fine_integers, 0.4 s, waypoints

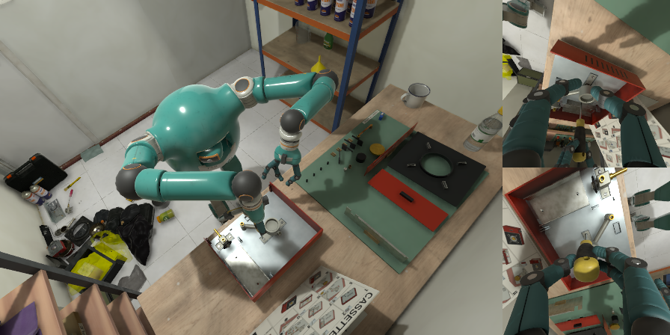R 546 -71 204, -1 0 -100, -97 25 1, 22, tips 0 -21 144, 12 17 146, -12 20 146. L 473 101 166, 17 -31 -93, 90 44 2, 42, tips 0 15 146, 12 -15 147, -12 -74 146. Base. Camera 836 -185 972, -50 24 -83, 60 79 -13
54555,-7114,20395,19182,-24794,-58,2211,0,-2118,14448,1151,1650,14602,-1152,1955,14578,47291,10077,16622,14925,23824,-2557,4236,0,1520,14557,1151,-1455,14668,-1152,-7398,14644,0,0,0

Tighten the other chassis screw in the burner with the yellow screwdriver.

54720,-7014,20412,27792,-14337,-214,705,0,1408,12538,1151,-1546,12900,-1151,-1246,12975,47287,10089,16656,14914,23824,-2579,4273,0,1458,14571,1151,-1413,14704,-1151,-7406,14637,4,-2,3
